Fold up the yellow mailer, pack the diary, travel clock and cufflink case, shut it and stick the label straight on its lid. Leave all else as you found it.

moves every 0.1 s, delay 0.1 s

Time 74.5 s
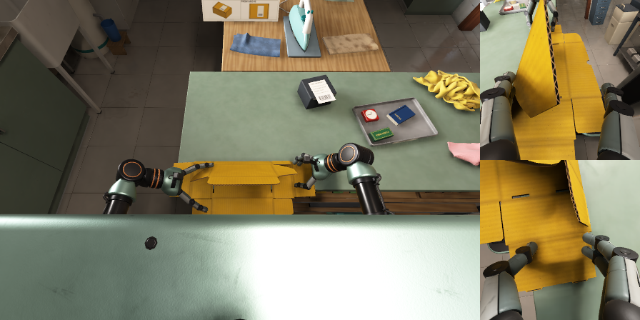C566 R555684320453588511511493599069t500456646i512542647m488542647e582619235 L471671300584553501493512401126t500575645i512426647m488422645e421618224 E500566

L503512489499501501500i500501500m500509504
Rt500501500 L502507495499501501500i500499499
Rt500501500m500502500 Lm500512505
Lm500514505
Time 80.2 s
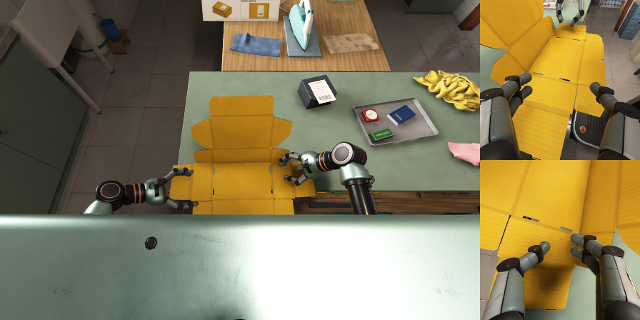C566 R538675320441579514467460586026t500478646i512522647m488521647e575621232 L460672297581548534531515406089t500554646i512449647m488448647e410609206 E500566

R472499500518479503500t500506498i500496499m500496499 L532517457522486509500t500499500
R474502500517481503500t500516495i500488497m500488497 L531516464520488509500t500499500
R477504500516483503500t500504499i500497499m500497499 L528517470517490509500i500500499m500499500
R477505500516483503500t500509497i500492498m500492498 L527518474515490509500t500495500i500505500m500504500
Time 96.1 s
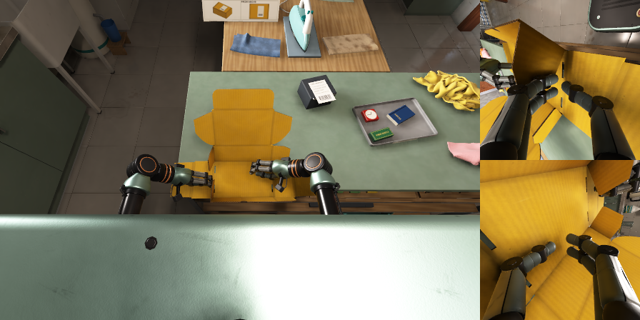C566 R515683321425563517439423519016t500485644i512517647m488518647e560622236 L470681310570572505428570502004t500511645i512490647m488490646e430621230 E500566

hold
L499499503t500503500i500497500m500497500
L496498503499499501500t500512500i500489500m500489500
L494497504495494501500t500520500i500481500m500481500
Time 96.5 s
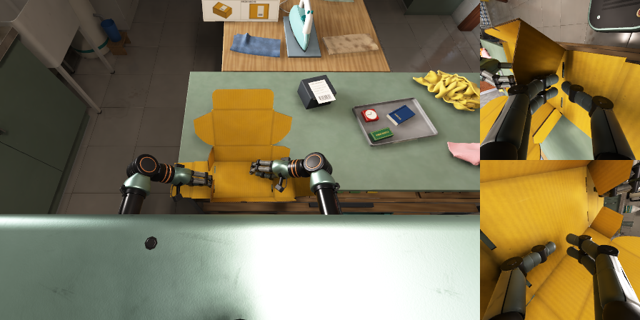C566 R515683321425563517439423519016t500485644i512517647m488518647e560622236 L469680310570572505428570502006t500512645i512489647m488489646e429621230 E500566

L493497505490489502500t500525500i500474500m500475500
L493497506486484503500t500520500i500478500m500479500
L492497506484481503500i500486500m500486500
L492498506483479503500t500507500
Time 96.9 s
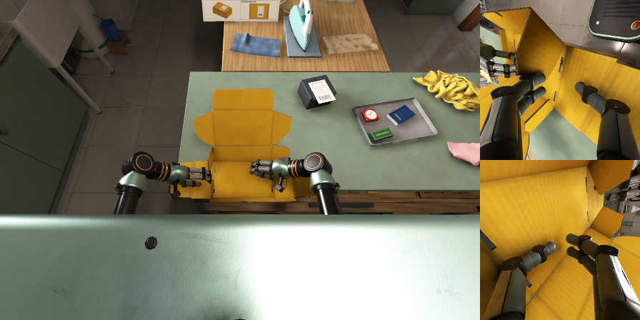C566 R515683321425563517439423519016t500485644i512517647m488518647e560622236 L466679312566575506428566477054t500536645i512464647m488465646e426621231 E500566

L492499506483478503500t500506500
L492500507483477502500
L493501508484478502500t500501500
L493502508485477503500
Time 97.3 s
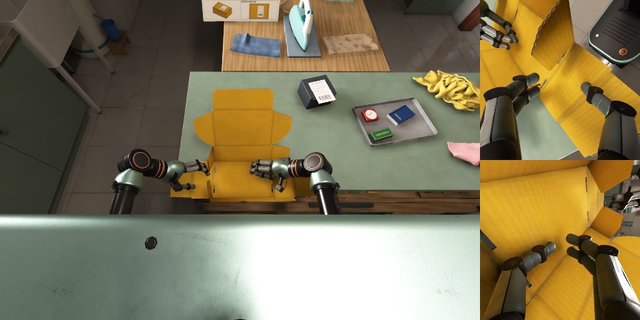C566 R515683321425563517439423519016t500485644i512517647m488518647e560622236 L461679314561579508440553440065t500542645i512461647m488460646e425620231 E500566

L493502508485477503500
L493502508485477502500t500499500
L494502508486477502500
L493503508486476502500
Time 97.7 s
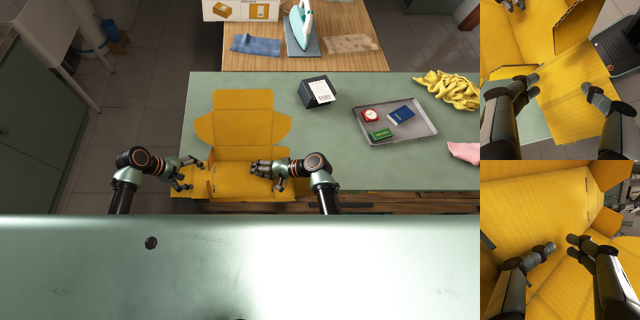C566 R515683321425563517439423519016t500485644i512517647m488518647e560622236 L457679316555583510465534413064t500542645i512461647m488460646e424620233 E500566

L494503508486476502500
L494504508488478501500
L495504507490480501500
L496503506491483501500
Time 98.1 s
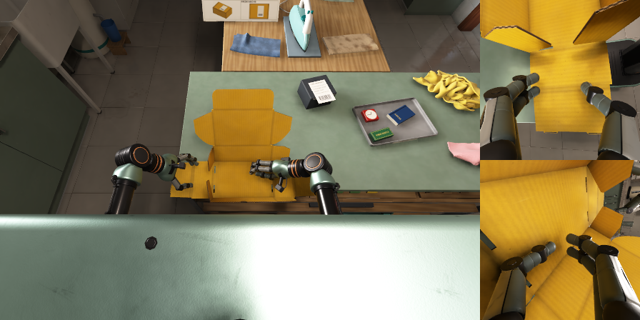C566 R515683321425563517439423519016t500485644i512517647m488518647e560622236 L454681319550586512497516401064t500541645i512461647m488460646e424621234 E500566

L498503505493487501500
L500506503
L501510502499498501500
L502511502
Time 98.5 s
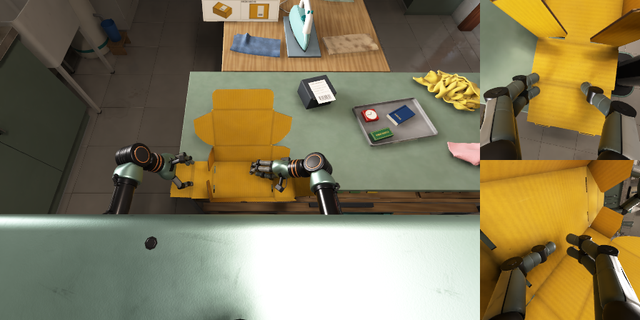C566 R515683321425564517439423519016t500485644i512517647m488518647e560622236 L452683320547587513512508401064t500541645i512461647m488460646e425621235 E500566

L502510502500500500500
Lt500499501
hold
hold
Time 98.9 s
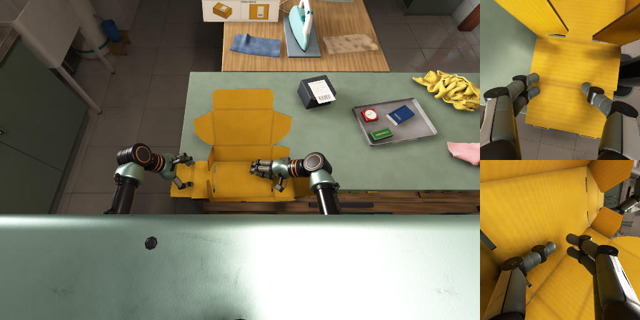C566 R515683322425563517439423518016t500485644i512517647m488518647e560622237 L452684321547587512512507401064t500542645i512461647m488461646e425621237 E500566

R504500497
R506486498t500482506i500496500m500496500 Lm500499501
R515482500t500502501i500495500m500495500 Lt500497501
R526480504t500512498i500495500m500495500
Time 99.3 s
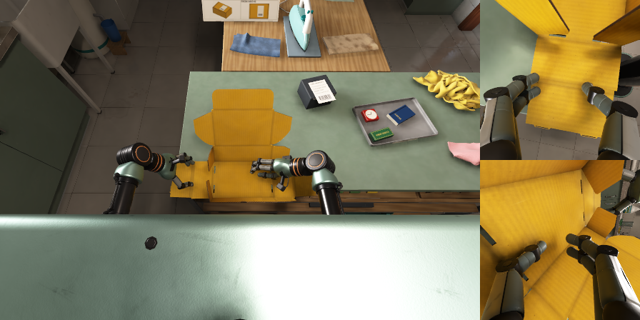C566 R518677320425565516438424519030t500468649i512515647m488516647e562622234 L452684320547587512512507401065t500543645i512461647m488462646e424621235 E500566

R534476512499498500500t500517497i500495500m500494500 L502510499t500496502
R539477519498497499500t500512498 Lt500495502m500497502
R540483527497495498500t500509499
R539490533496493497500t500506497i500496498m500496498 Lm500497501
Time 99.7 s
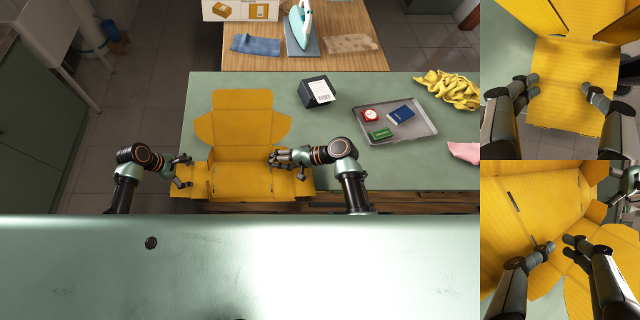C566 R534668328426566511436425518007t500486646i512511647m488510647e576621243 L451684321547588511512507401064t500542646i512461647m488461647e424621236 E500566

R538496537495492496500t500502500i500499500m500499500
R534503538496492496500t500501500 Lt500495500
R527509536497493496500m500501501
R520514533497494497500 Lm500496501
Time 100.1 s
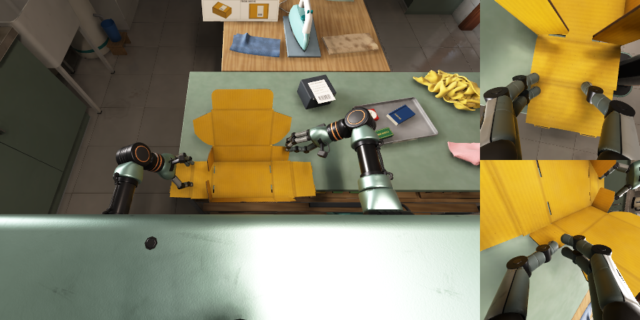C566 R549668343429570499431430515003t500489646i512510647m488509647e581615266 L451684320547588511512506401064t500542646i512461647m488461647e424621235 E500566

R510519526496494497500
R496525516497495496500
R485527505497495497500 Lt500494500m500496501
R483522499498496497500
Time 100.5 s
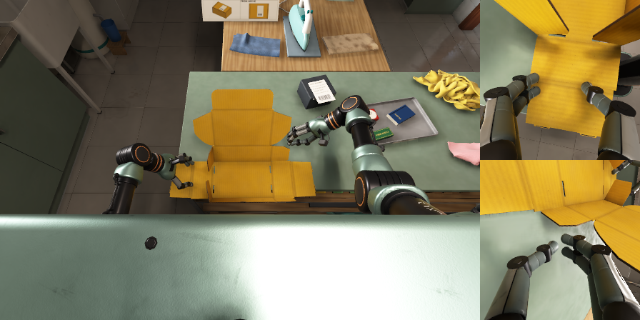C566 R549678349431572489427432512003t500489646i512510647m488510647e576607283 L451684320547588512512507401064t500542646i512461647m488461647e424621235 E500566

R488513494499497498500
R496503484501499499500 Lm500495501
R501495476503500499500
R503494471505500500500 Lt500493500
